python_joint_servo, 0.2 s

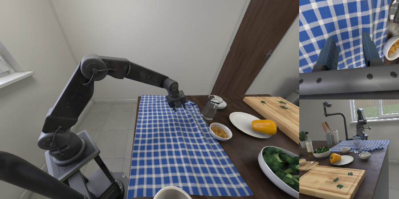R joints 20 37 81 -3 36 115, 538 -255 97, 40 -18 -90, 64 -64 42, 44. Camera 83 -440 492, 59 55 -59, 69 -73 0
arm.servo_j([0.350, 0.638, 1.409, -0.058, 0.636, 2.013])
arm.gripper.move(0.044)

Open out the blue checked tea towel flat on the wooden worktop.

arm.servo_j([0.273, 0.688, 1.368, -0.052, 0.578, 1.860])
